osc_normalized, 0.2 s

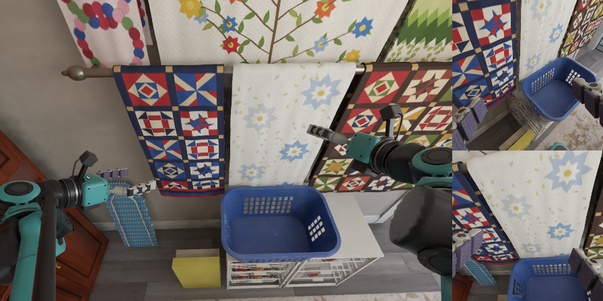R 452 -280 935, 86 16 -49, -6 -92 -40, 116. L 427 231 815, 62 -58 -54, -54 -80 24, 116. Head -2 46. Camera 52 -2 1306, 70 -2 -72, -3 -100 0

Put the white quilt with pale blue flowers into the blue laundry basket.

[0.148, 0.002, 0.053, -0.072, 0.030, 0.014, -1.00, 0.184, -0.022, 0.130, 0.054, -0.001, 0.070, -1.00, 0.000, 0.000]
